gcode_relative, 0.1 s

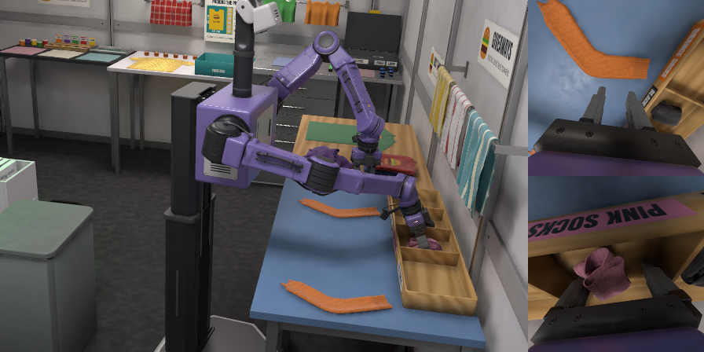R 672 25 824, 43 7 -90, -17 99 -1, 90. L 443 196 933, 0 0 -100, 93 37 0, 38. Base. Camera 574 -1768 1709, -22 90 -37, 96 26 6

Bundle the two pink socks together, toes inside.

T1 G91 G1 X-0.1 Y0.1 Z1.8 A0.0 B0.0 C0.0 S94.0
